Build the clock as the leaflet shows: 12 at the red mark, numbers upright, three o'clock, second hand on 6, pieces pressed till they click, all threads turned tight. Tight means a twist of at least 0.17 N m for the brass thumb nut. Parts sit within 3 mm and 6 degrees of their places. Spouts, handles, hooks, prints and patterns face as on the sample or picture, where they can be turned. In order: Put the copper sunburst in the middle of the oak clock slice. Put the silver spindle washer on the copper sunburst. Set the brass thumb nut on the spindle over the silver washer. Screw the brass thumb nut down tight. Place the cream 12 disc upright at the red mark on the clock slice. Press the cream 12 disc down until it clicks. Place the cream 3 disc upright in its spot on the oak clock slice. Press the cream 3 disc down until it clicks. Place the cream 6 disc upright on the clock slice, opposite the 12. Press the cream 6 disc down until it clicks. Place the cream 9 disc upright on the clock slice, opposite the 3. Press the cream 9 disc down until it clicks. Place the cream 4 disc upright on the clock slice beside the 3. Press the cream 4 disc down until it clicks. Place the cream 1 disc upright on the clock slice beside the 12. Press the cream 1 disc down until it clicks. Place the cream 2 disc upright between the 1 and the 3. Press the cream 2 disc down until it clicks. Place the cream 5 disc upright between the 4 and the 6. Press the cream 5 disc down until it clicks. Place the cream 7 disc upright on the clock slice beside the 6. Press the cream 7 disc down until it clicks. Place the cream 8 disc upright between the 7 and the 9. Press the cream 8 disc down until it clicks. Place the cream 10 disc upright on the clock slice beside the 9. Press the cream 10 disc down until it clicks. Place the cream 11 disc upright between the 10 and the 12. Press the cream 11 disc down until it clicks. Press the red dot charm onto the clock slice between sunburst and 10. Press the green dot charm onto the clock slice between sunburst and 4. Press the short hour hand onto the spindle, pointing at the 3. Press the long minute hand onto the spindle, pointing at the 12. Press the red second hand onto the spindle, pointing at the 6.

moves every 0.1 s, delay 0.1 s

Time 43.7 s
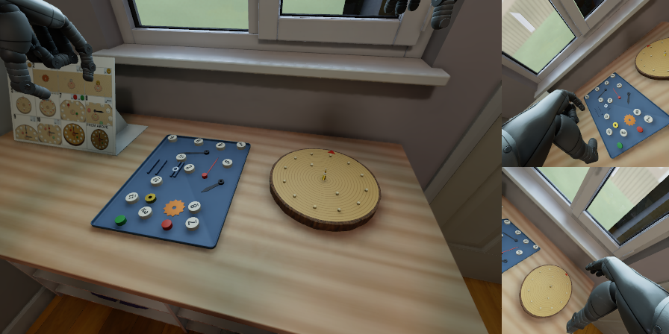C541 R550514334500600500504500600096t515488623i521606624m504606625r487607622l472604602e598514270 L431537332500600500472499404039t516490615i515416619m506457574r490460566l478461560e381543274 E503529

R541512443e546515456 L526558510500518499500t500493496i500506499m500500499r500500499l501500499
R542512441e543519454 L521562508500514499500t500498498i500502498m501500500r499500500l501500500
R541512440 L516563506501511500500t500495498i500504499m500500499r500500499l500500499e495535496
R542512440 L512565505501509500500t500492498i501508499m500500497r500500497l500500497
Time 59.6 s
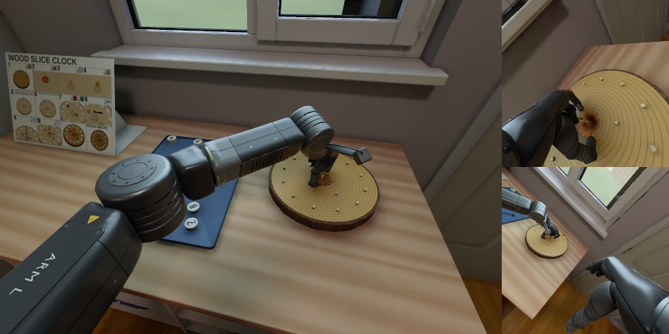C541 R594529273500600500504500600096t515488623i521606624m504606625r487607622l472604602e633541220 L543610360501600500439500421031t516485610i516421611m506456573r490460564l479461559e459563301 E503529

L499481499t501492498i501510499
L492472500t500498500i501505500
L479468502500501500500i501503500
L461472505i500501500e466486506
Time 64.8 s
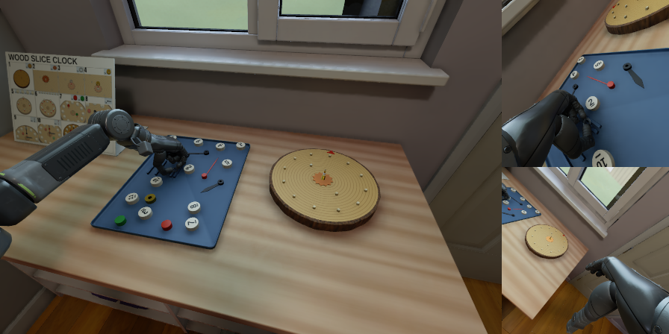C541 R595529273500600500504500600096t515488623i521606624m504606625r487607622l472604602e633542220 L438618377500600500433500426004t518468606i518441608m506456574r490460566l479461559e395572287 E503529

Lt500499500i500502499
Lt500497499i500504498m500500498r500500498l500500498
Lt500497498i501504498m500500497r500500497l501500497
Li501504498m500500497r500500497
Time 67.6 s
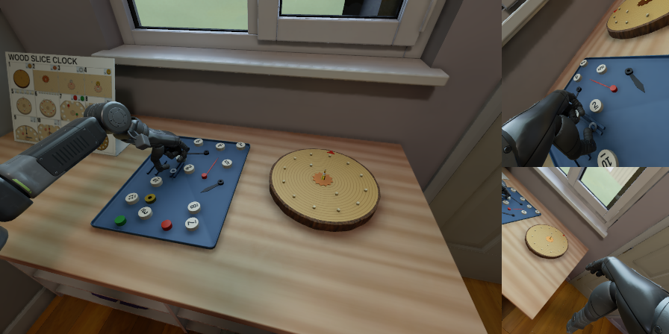C541 R595529273500600500504500600096t515488623i521606624m504606625r487607622l472604602e633542220 L438613377500600500433500426015t517474607i517433608m506457574r490460566l479461560e395570287 E503529

L497499496500490500500
L496501494500487500500
L498503496500490500500
L499504498500495500500
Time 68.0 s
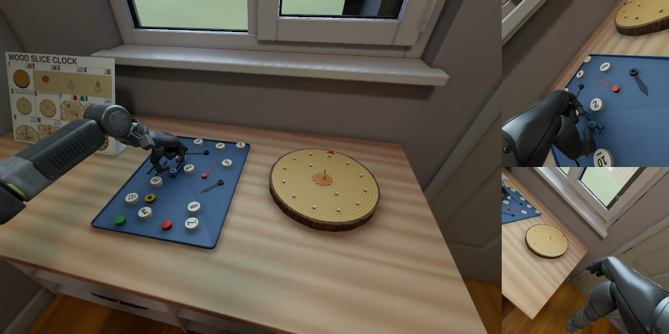C541 R595529273500600500504500600096t515488623i521606624m504606625r487607622l472604602e633542220 L437613375500600500442500418015t517474607i517433608m506457574r490460566l479461560e392570286 E503529

L500504499
hold
L499499499
hold
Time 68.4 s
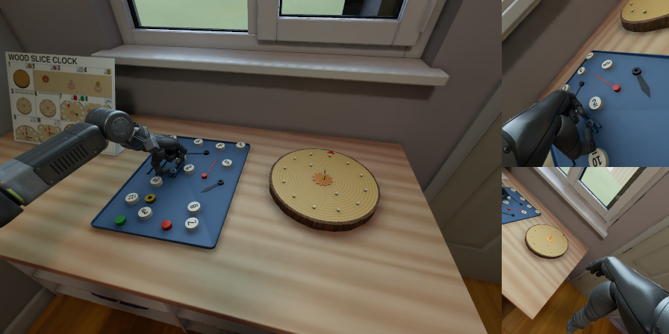C541 R595529273500600500504500600096t515488623i521606624m504606625r487607622l472604602e633542220 L437615375499600500446500416015t517474607i517433608m506457574r490460566l479461560e391570285 E503529

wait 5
L499500499
L499502500501500499500
L499505500
L499506499
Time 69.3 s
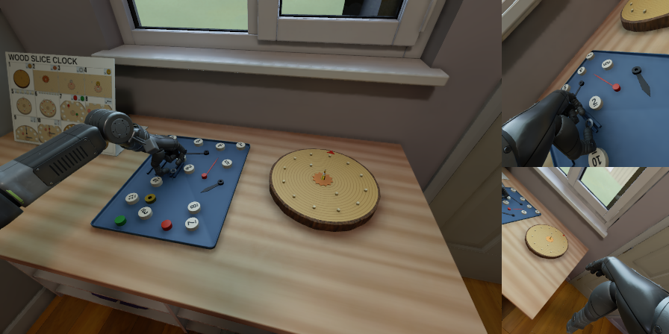C541 R595529273500600500504500600096t515488623i521606624m504606625r487607622l472604602e633542220 L437616375500600501446501416015t517474607i517433608m506457574r490460566l479461560e391570285 E503529

L500505499
L500503499
L500501499
Lt500497500i500503500
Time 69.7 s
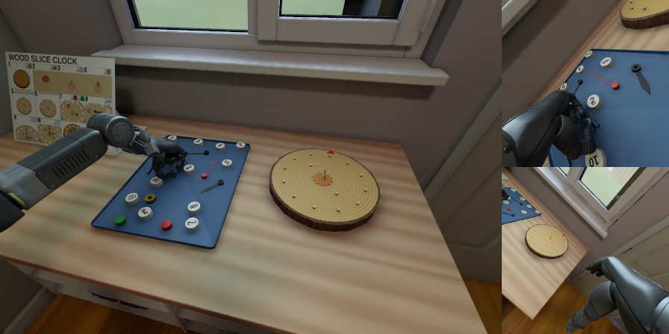C541 R595529273500600500504500600096t515488623i521606624m504606625r487607622l472604602e633542220 L437618375500600501446501416015t517474607i517433608m506457574r490460566l479461560e391572285 E503529

Lt500495500i500505500
Li500505500
Li501505500
Lt500498500i501505500
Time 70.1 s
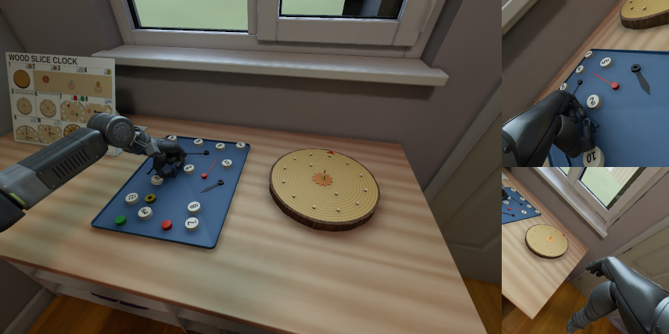C541 R595529273500600500504500600096t515488623i521606624m504606625r487607622l472604602e633542220 L437618375500600500446500416008t518470607i518437608m506457574r490460566l479461560e391572285 E503529

Lt500498500i501505500
L499501499500500500500t500500499i500501500
Li500502498m500500499r500500499l500500499
Lt500496497i500504497m500500497r500500497l500500497
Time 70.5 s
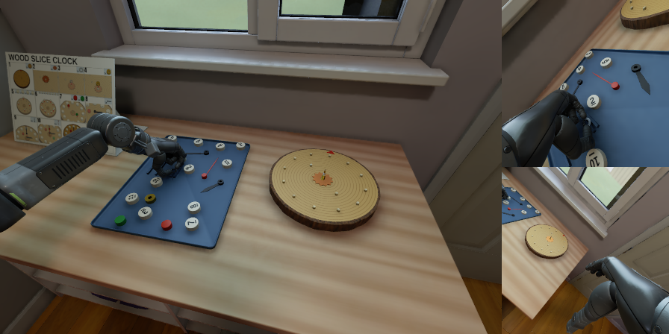C541 R595529273500600500504500600096t515488623i521606624m504606625r487607622l472604602e633542220 L437618375500600500446501416006t518470607i518440608m506457574r490460566l479461560e391572285 E503529

L499500499l501500497
Li501505499m500500497r500500497
Lm500500497r500500497l501499497
Lm500500497r500500497
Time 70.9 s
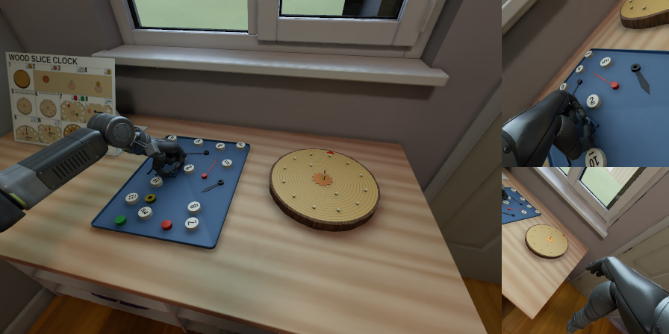C541 R595529273500600501504500600096t515488623i521606624m504606625r487607622l472604602e633542221 L437618375500600500446500416006t518469606i518439608m507456571r490460563l479461557e391572285 E503529

Lm500500497r500500497
Lm500500497r500500497l500500498
hold
Lm500500497r500499497l500500498
hold
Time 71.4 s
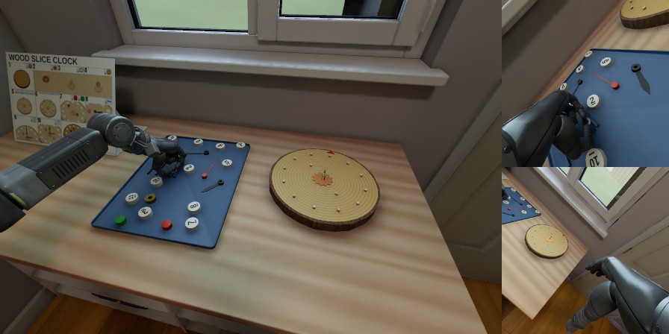C541 R595529273500600500504500600096t515488623i521606624m504606625r487607622l472604602e633542221 L437618375500600500446501416006t518469607i518440608m507456566r491460559l479460553e391572285 E503529

hold
L499499499t501494496i501508496m500499499r499498499l500499499
L499496499t501491495i502510495m500499499
L500487499
L504476499t501493496m500499499r500499499l500499499
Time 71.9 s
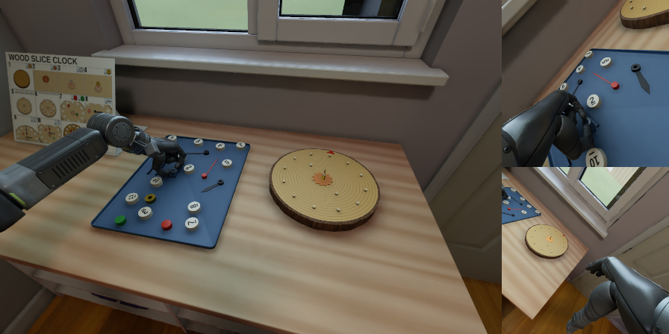C541 R595529273500600500504500600096t515488623i521606624m504606625r487607622l472604602e633542220 L437618375500600500446500416006t518468606i518439608m507456564r490458556l479459551e391572285 E503529

L517469497500501500500t501495497i501508496e504485505
L533467494500503500500e510483510
L550471492500505500500
L559476491500506500500
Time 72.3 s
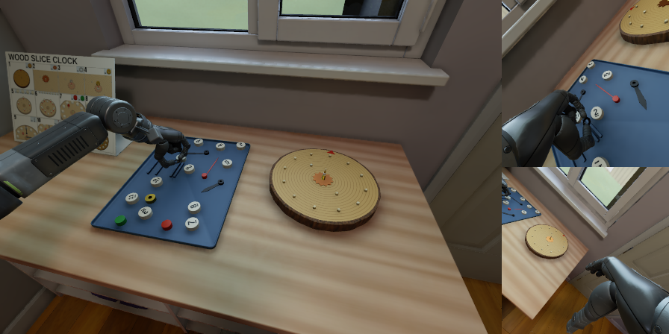C541 R595529273500600501504499600096t515488623i521606624m504606625r487607622l472604602e634542220 L444607374500600500444500417006t518468607i519439608m507455563r490457556l478458551e393566287 E503529

L566482490500506500500
L567485490500506500500e533491519
L568489489500506500500e536492518
L567490489500506500500e540493517
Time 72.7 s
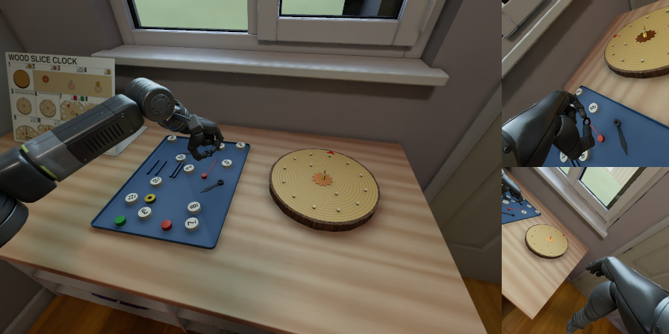C541 R594529273500600500504500600096t515488623i521606624m504606625r487607622l472604602e633542220 L473599370500600500437500423006t518468607i519439608m507455563r490457556l478458551e408562296 E503529

L567493489500506499500e543495516
L568495489500507499500e546495514
L567497489500507500500
L567498489501506500500
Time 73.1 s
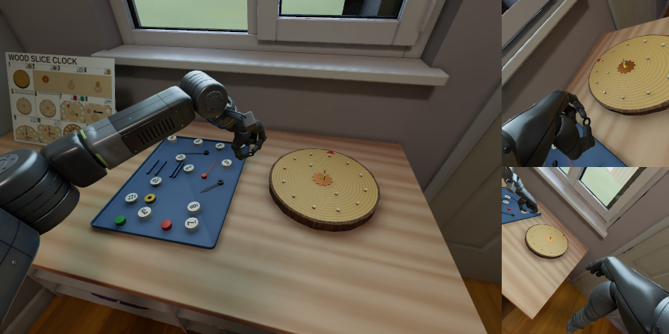C541 R594529273500600500504500600096t515488623i521606624m504606625r487607622l472604602e633542220 L502596366500600500430500429006t518468607i519439608m507455563r490457556l478458551e427560302 E503529

L567499489501506499500
L566501489501506499500
L560503490500506500500e557492497
L551506492500505500500t501493496i501509495e551490493
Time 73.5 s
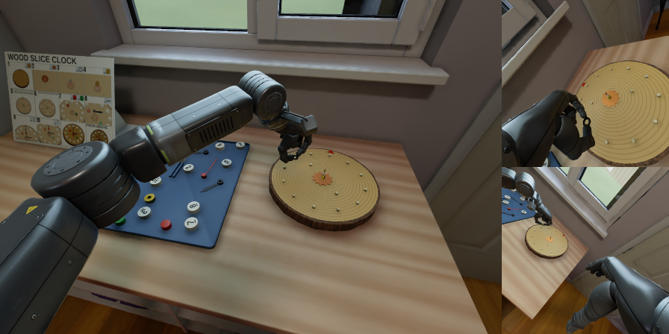C541 R594529273500600500504500600096t515488623i521606624m504606625r487607622l472604602e633541220 L527596363500600500424500435006t518468607i519440608m507455563r490457556l478458551e444560303 E503529

L535508494501503499500t501492496i501510495e536496494
L521512496501502499500t501491495i501511494
L508510499
L502506499
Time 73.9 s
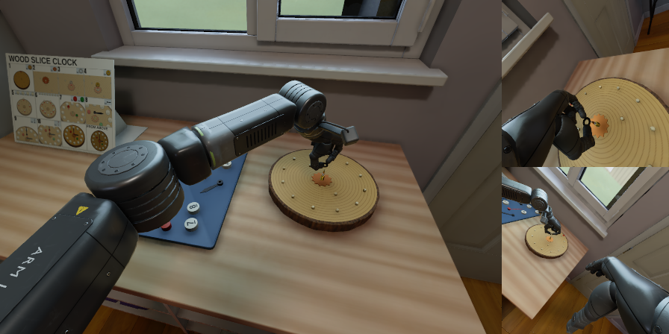C541 R594530273500600501504499600096t515488623i521606624m504606625r487607622l472604602e633542221 L543601361500600500421500439006t518468607i518440608m507455563r490457556l478458551e459558301 E503529

L499502499t501494497i502508496
Lt500497498i501506497
hold
hold
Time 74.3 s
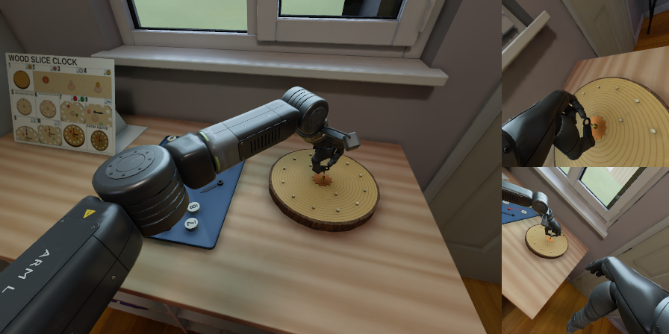C541 R594530273500600500504500600096t515488623i521606624m504606625r487607622l472604602e633542220 L544603361500600500421500439006t518468607i518440608m507455563r490457556l478458551e460559301 E503529

hold
L498498499
hold
L498498499
hold
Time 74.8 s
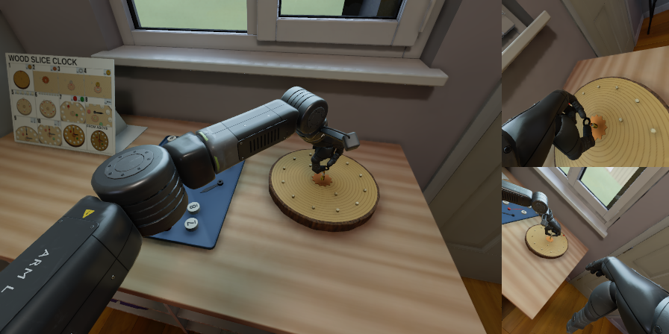C541 R594530273500600500504500600096t515488623i521606624m504606625r487607622l472604602e633542220 L543603361500600500421500439006t518468607i518440608m507455563r490457556l478458551e460559301 E503529

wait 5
L499499499
L499500499
L499502499
L499504499
L499509499
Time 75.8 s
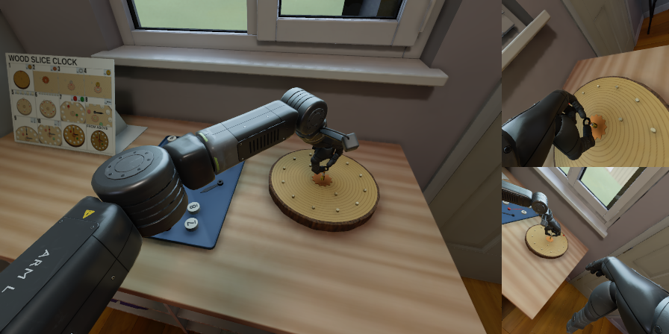C541 R594530273500600500504500600096t515488623i521606624m504606625r487607622l472604602e633542220 L543604361500600500421500439006t518468607i518440608m507455563r490457556l478458551e460560301 E503529

L499512499
L499511499
L499506499500500501500
L499502499
